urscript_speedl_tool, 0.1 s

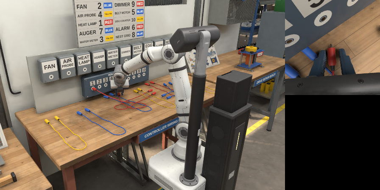R -148 642 1494, -10 83 55, 98 0 18, 26. Base. Camera 661, 0 40 92, 100 -1 0

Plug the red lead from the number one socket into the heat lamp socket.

speedl(in_tool([-0.002, 0.001, 0.002, 0.00, 0.00, 0.00]), a=5)
rq_move(195)
set_base([0.000, 0.000, 0.00])
